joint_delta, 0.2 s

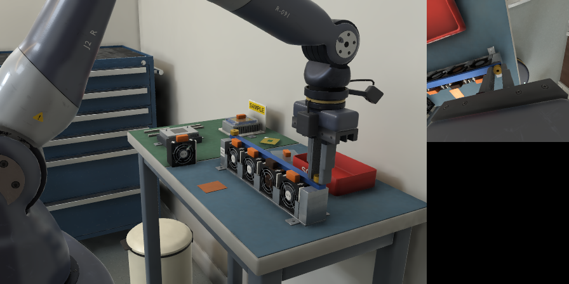R joints 20 39 78 0 63 -2, 522 -173 90, 0 -1 -100, -31 -95 1, 18. Torso joints 478. Base. Camera -90 -528 382, 67 67 -32, 71 -71 0

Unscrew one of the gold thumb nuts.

R499504494499505224492 B500500500
